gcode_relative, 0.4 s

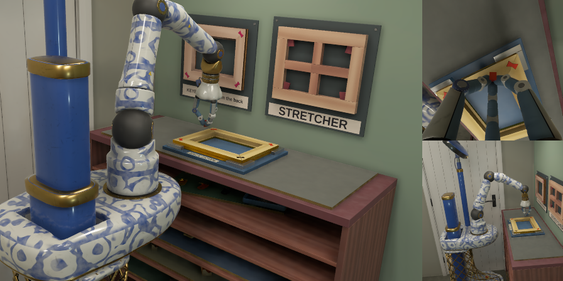R 506 98 81, 6 9 -99, 55 -83 -4, 2, tips 0 -10 146, 8 6 147, -5 3 145. Base. Camera -775 -881 519, 77 57 -30, 61 -79 6

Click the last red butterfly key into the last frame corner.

G91 G1 X-38.3 Y-67.9 Z0.0 A0.8 B11.9 C-28.2 S0.0
M100 (thumb) 0.0 -1.4 0.4
M100 (index) 2.0 0.4 0.5
M100 (middle) -3.0 1.7 2.1
